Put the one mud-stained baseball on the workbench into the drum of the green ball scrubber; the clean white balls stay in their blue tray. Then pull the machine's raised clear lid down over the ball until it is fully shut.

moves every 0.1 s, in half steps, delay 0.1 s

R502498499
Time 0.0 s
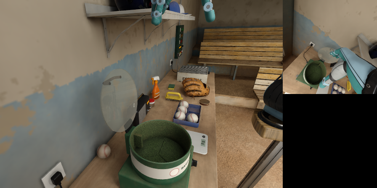C525 R521497337500600500408500540096t515488623i521606624m504606625r487607622l472604602e635461366

R504514507500498497500
R505540522499494493500
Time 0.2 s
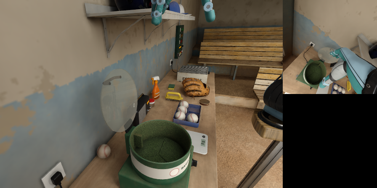C525 R521497337500600500408500540096t515488623i521606624m504606625r487607622l472604602e635461366

R508574540498490486500
R510602558497486481500
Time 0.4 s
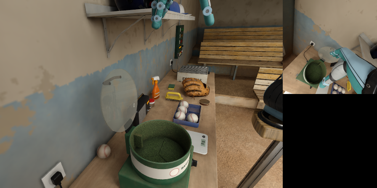C525 R522501338502600500408502538096t515488623i521606624m504606625r487607622l472604602e635461366

R512620569496484477500
R514628575496484477500
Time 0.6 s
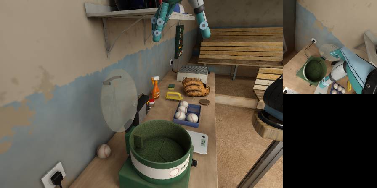C525 R523509343508600499406508535096t515488623i521606624m504606625r487607622l472604602e636461367

R515628579495486478500
R515628582495488478500
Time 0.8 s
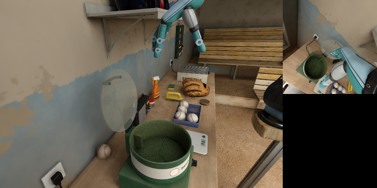C525 R524520349515599499406514530096t515488623i521606624m504606625r487607622l472604602e636461367

R513626586494490481500
R513626589494490481500
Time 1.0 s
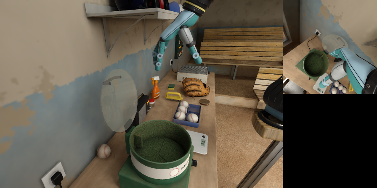C525 R525530355520598498406520527096t515488623i521606624m504606625r487607622l472604602e636461368

R513624592493492482500
R511622593493494485500
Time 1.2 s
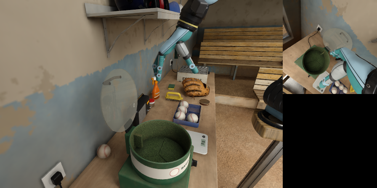C525 R526540363526597497406526524096t515488623i521606624m504606625r487607622l472604602e633461368

R507620597491496487500
R504618600491496489500
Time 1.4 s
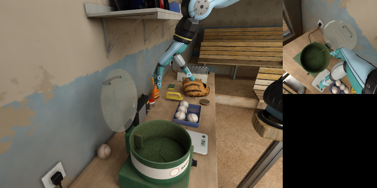C525 R527550370530595495407530521096t515488623i521606624m504606625r487607622l472604602e630462368

R499616601489498491500
R496614603489498493500
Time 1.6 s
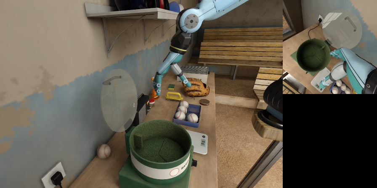C525 R527559378533594492408534519096t515488623i521606624m504606625r487607622l472604602e624462369

R489610604489498496500
R483606604487498500500
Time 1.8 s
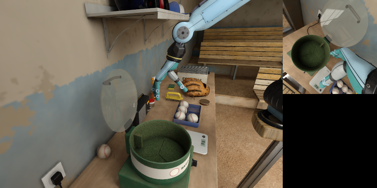C525 R527569386535593489409537518096t515488623i521606624m504606625r487607622l472604602e618463371

R475598600488498505500
R468592595488496508500
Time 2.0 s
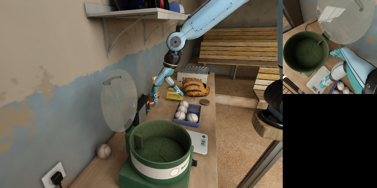C525 R525577394536592486409537516096t515488623i521606624m504606625r487607622l472604602e610465374

R460584589489492512500
R455580583487490516500
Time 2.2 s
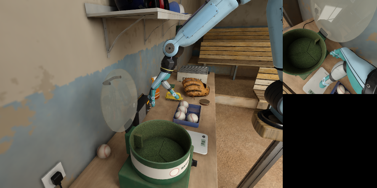C525 R523585402534593484408536514096t515488623i521606624m504606625r487607622l472604602e602468378

R446574572488486520500
R440568565488484523500
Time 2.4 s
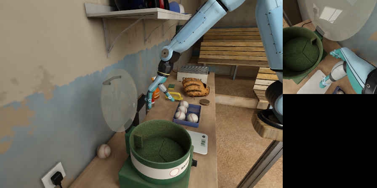C525 R519591408531593481406533509096t515488623i521606624m504606625r487607622l472604602e596471385

R429562553491478526500
R423558542491474529500
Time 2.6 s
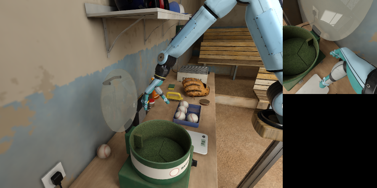C525 R514597413526594480404527504096t515488623i521606624m504606625r487607622l472604602e591475393

R418556530492468531500e460570610
R415554520492464533500e463576611
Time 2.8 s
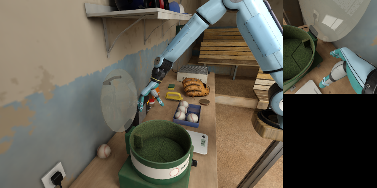C525 R507602417520596479402520496096t515488623i521606624m504606625r487607622l472604602e587480402

R413552509495462534500e465582606
R412550499495460534500e466588602
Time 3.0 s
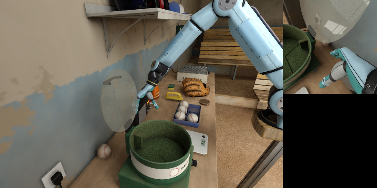C525 R500606419514597479402511486096t515488623i521606624m504606625r487607622l472604602e584486411

R413548490496458532500e464594594
R415548483496456532500e462598582
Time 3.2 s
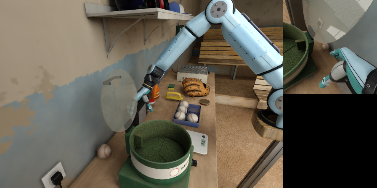C525 R493611419508597479403502475096t515488623i521606624m504606625r487607622l472604602e581492419

R417550476496456532500
R417552471499458533500
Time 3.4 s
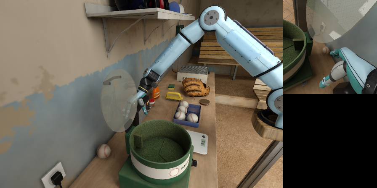C525 R485615418502598478407494463096t515488623i521606624m504606625r487607622l472604602e578500426

R419556467500458531500
R418558462502458530500
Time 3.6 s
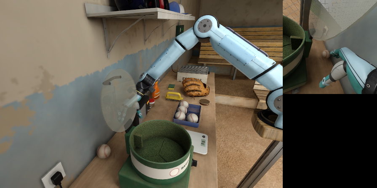C525 R478619416496597478413486452096t515488623i521606624m504606625r487607622l472604602e574508431

R420564458502458530500
R419568454503456531500
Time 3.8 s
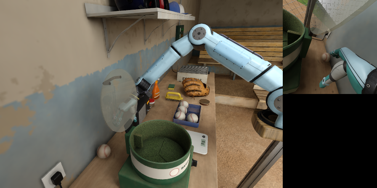C525 R472624413491597478421479442096t515488623i521606624m504606625r487607622l472604602e570517434

R426570453505460530500
R433568455506464526500
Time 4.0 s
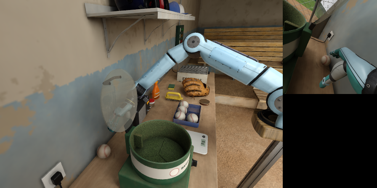C525 R465629409486596477430474433096t515488623i521606624m504606625r487607622l472604602e565526436

R452552465506476519500
R472530477505486512500
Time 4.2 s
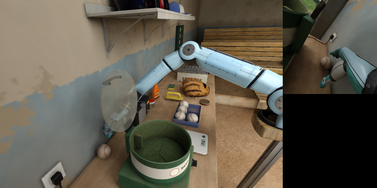C525 R459635406481595477439470426096t515488623i521606624m504606625r487607622l472604602e560536436

R489512491
hold
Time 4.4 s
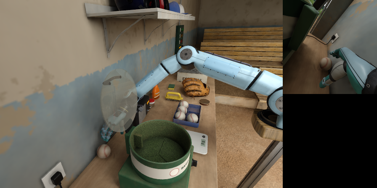C525 R457637404479595477443469424096t515488623i521606624m504606625r487607622l472604602e558541435

hold
hold
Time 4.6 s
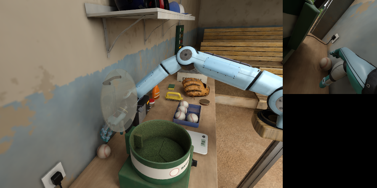C525 R456638404479595478443469423096t515488623i521606624m504606625r487607622l472604602e557542435

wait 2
R503494497
hold
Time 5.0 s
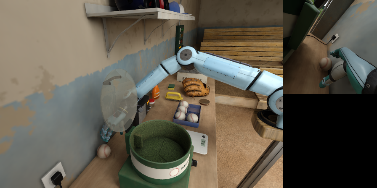C525 R456638404479595478443469423096t515488623i521606624m504606625r487607622l472604602e557542435

R503494497
hold
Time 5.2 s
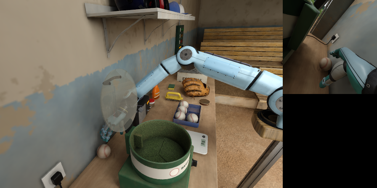C525 R456637404479595478443469423096t515488623i521606624m504606625r487607622l472604602e557541435

hold
R490512488502494506500
R475528477505486512500
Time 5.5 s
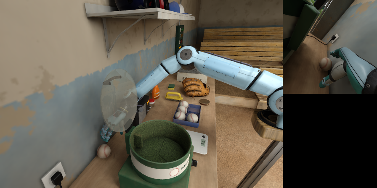C525 R456637404479595478443469423096t515488623i521606624m504606625r487607622l472604602e557541435

R460550466509480516500
R451560461511478519500t500502501i500499501m500498500r500498500l500499501
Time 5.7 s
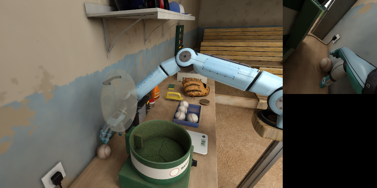C525 R454640402476595478448469421096t515488623i521606624m504606625r487607622l472604602e556544434

R452568459515478521500t500503501m500499500r500497500l500498501
R456568461515480521500t500511503i500494502m500496501r500495500l500497502e462574462
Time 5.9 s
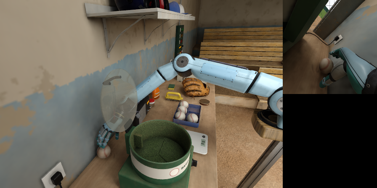C525 R450645399473594479454469417096t515489623i521605625m504605625r487605622l472604603e553550432

R464560467514484517500t500501500i500496501m500497500r500498500l500499500
R474548475512488514500t500502501m500500499r500498500l500498501
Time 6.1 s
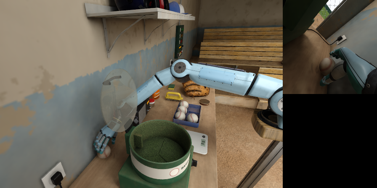C525 R446651396469593482461470413094t515494625i521602625m504604626r488602622l472602604e550556429

R484530485508492509500t500511502i500493501m500498500
Rt500499500i500505499m500499500l500502499
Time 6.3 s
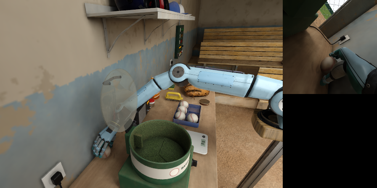C525 R444655395466593484465471411091t515494625i521597627m504603625r488602622l472601604e547561426

Rt500498499r500499500l500501500
Rt500505501i500503499m500497500r500496500l500498501
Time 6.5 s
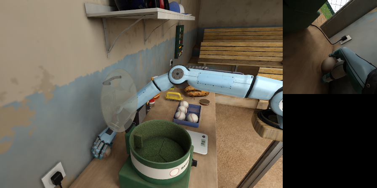C525 R443656394465592484466472410087t515497626i521596627m504602625r488601622l472602604e546563425

Rt500522502i500492501m500493500l500496502
Rt501536501i500485503m500490501
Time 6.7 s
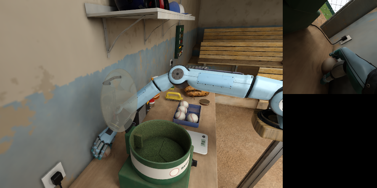C525 R443656394465592484466472410084t515499626i521596627m504600625r488599622l472600604e546563425

R502496499t501533497i500487501m500491500l500498501
R503494500t502528496i499485501m500493500r500498500
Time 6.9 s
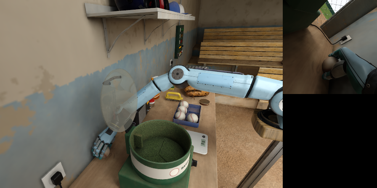C525 R443656394465592484466472410067t515511627i521592628m504594626r488598622l472598605e546563425

R512484508500500497500i499483500m500492499r500497500l501497501
R524470519500500494500i499483500m500490500r500497500
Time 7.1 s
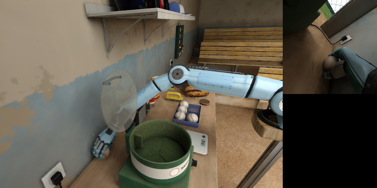C525 R443656394465592484466472410065t516513627i521591628m504595626r488597622l472598606e546563425

R539454533501502492500t501525495r500497500l500498501
R548442541501502489500t501526495m500490500l500498501
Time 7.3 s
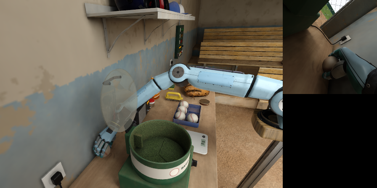C525 R445654396467593484466473410064t516513627i521590628m504594626r488595622l473595606e547561426

R551442541501502489500t501527494i499484499r500498500
R547450536501502489500i499483499m501489499r500498500l500498501
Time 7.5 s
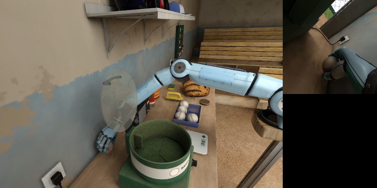C525 R449650399469594485464474410064t516513626i521589628m504594626r488593622l472594607e549556428

R534468524501500492500t501528494i499482499m501488499r500497500l500498501
Rt501530493i499481498m501486498r500495500l500496502
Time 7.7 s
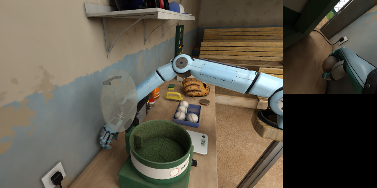C525 R453646402472595485463475410063t516513626i521589627m504593626r488592622l472593608e552550430

hold
Rt501533492i499480498m501485499r500495500l500496501
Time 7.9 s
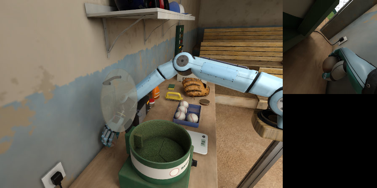C525 R454645403473595485463476410063t516512625i521588626m504592625r488591621l472591609e553548431

hold
hold
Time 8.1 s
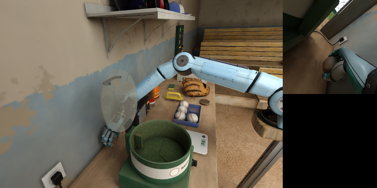C525 R454645403473595485463476410063t516512625i521587626m504592625r487590621l473587610e553548431

R523482512503504495500
R547468528505506488500
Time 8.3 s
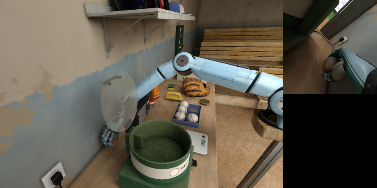C525 R454645403474595485463476410063t516512625i521587626m504592625r487589621l473585610e553548431

R577448547508510482500t499532493i500483499m501487499
R595438556509514479500t499530494i500484499m501488499
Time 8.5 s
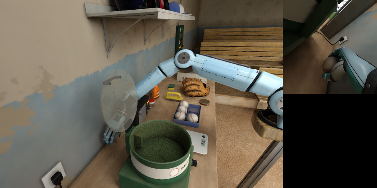C525 R458642406477596487460479411063t516512625i521587626m504592625r487589621l473584610e554544432

R606430557510516478500t499528495i499485499e561376506
R612426551512518480500t499527495e566370497
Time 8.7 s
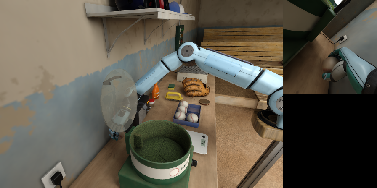C525 R466638410482598490456483412063t515511625i522587626m504592625r487590621l473584610e558536433

R614420544510518481500i499486499m501489499e571368487
R616418537511520482500t500529495
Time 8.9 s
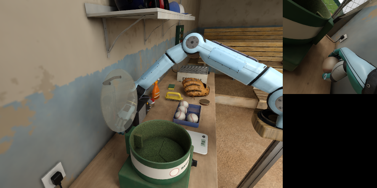C525 R475632415487599494451488414063t515511625i521587626m504591625r487589621l473585610e563526433

R616412528511520485500
R616410516512522487500
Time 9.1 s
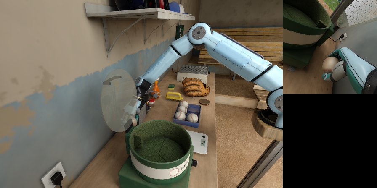C525 R484626418491600498446493416063t515511625i521587626m504592625r487590621l473585610e569516432

R613406503512522490500
R610404487513524491500
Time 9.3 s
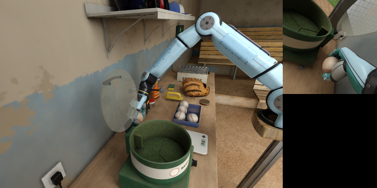C525 R493619420494600501441498420063t515511625i521587626m504592625r487589621l473585610e576505430

R605402468515524493500
R599404450516524497500t500528495r501497500
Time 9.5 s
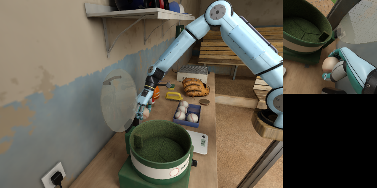C525 R502611419497600505435502424063t515511625i521587626m504592625r487589621l473585610e583495426

R591410428517524499500
R581422407517524501500
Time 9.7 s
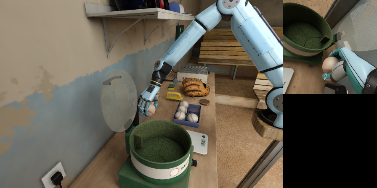C525 R510604415498599510430506428063t515511625i521587626m504592625r488590621l473585610e591486419

R567440385517524501500
R553462371517522501500
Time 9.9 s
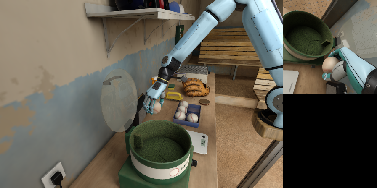C525 R516597408499599515426509434063t515511625i521587626m504592625r488590621l473585610e598477410

R541490363515522503500
R529518362513520502500
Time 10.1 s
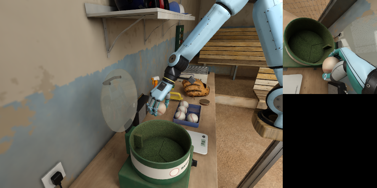C525 R520595398499598519422512439063t515511625i521587626m504592625r488590621l473585610e603472400

R519546368510518502500
R511570377507516499500
